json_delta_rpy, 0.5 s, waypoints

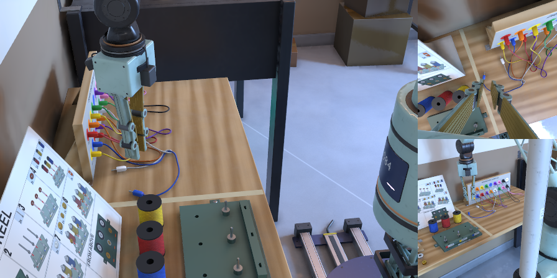R 748 -30 138, 1 -2 -100, -43 -90 1, 22. Base. Camera 649 901 766, -6 -83 -56, -100 9 -2

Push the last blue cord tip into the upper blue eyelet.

{"arm": {"position": {"x": -3.8, "y": 17.8, "z": -81.5}, "rotation": {"roll": 0.9, "pitch": 0.4, "yaw": -1.3}}, "base": {"forward": -0.1, "left": 0.0, "turn_left": 0.0}}
